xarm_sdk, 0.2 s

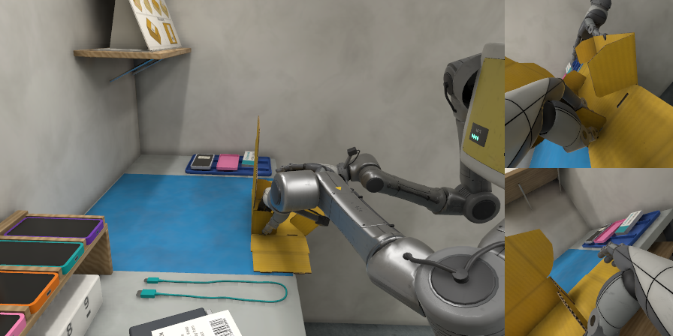R 496 -292 890, 76 54 -36, 58 -81 2, 104, tips 6 -39 115, 25 143 111, 6 143 112, -11 143 108. L 587 -56 871, 34 -24 -91, 13 97 -21, 0, tips 18 -45 133, 26 -59 136, 6 -58 135, -11 -57 131. Base. Camera 633 731 1316, -1 -94 -34, -100 0 3
right.set_servo_cartesian([495.9, -292.3, 890.1, 177.2, -69.2, 38.1])
right.set_gripper_position(850)
right.move_thumb(5.8, -38.8, 114.9)
right.move_index(25.1, 142.6, 111.4)
right.move_middle(6.4, 143.1, 112.5)
right.move_ring(-11.4, 143.2, 108.2)
left.set_servo_cartesian([587.3, -56.4, 871.1, -167.3, 21.0, 177.3])
left.set_gripper_position(0)
left.move_thumb(17.7, -45.2, 133.2)
left.move_index(25.6, -58.7, 136.0)
left.move_middle(5.7, -57.8, 134.7)
left.move_ring(-10.7, -57.1, 130.9)
base.move(0.0, 0.0, 0.0)

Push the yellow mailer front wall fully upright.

right.set_servo_cartesian([515.9, -284.5, 896.7, 182.6, -66.4, 38.6])
right.move_thumb(6.2, -39.2, 114.4)
right.move_index(25.1, 142.3, 111.9)
right.move_ring(-11.4, 142.7, 108.7)
left.set_servo_cartesian([585.4, -57.4, 857.2, -167.8, 20.2, 177.0])
left.move_thumb(20.1, -68.4, 123.4)
left.move_index(21.9, -42.8, 129.1)
left.move_middle(5.6, -53.0, 132.9)
left.move_ring(-10.7, -54.2, 129.8)
base.move(-0.1, 0.0, 0.0)
